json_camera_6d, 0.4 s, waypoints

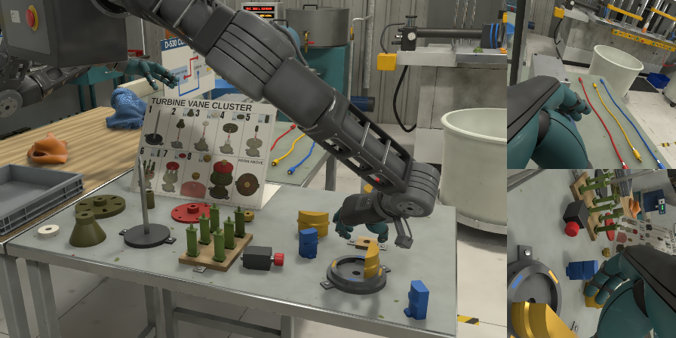R 225 134 1023, 30 53 80, -89 -15 43, 52, tips 15 13 125, 23 81 125, 6 80 126, -10 40 66. L -287 -278 1635, 73 67 -10, -41 33 -85, 96, tips 15 12 123, 21 -106 124, 4 -106 125, -13 -107 122. Camera 580, -1 -94 -34
{"right": {"position": [0.225, 0.134, 1.023], "rotation": [-0.343, 0.837, -0.426, -0.891, -0.147, 0.429], "gripper": 0.052, "thumb": [0.015, 0.013, 0.125], "index": [0.023, 0.081, 0.125], "middle": [0.006, 0.080, 0.126], "ring": [-0.010, 0.040, 0.066]}, "left": {"position": [-0.287, -0.278, 1.635], "rotation": [0.541, -0.665, -0.515, -0.411, 0.326, -0.851], "gripper": 0.096, "thumb": [0.015, 0.012, 0.123], "index": [0.021, -0.106, 0.124], "middle": [0.004, -0.106, 0.125], "ring": [-0.013, -0.107, 0.122]}}

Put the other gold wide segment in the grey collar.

{"right": {"position": [0.193, 0.111, 1.089], "rotation": [-0.682, 0.668, -0.299, -0.612, -0.297, 0.733], "gripper": 0.052, "thumb": [0.015, 0.013, 0.125], "index": [0.023, 0.080, 0.125], "middle": [0.006, 0.080, 0.126], "ring": [-0.010, 0.040, 0.065]}, "left": {"position": [-0.286, -0.278, 1.635], "rotation": [0.541, -0.665, -0.515, -0.409, 0.326, -0.852], "gripper": 0.096, "thumb": [0.015, 0.012, 0.123], "index": [0.021, -0.106, 0.124], "middle": [0.004, -0.106, 0.125], "ring": [-0.013, -0.107, 0.122]}}
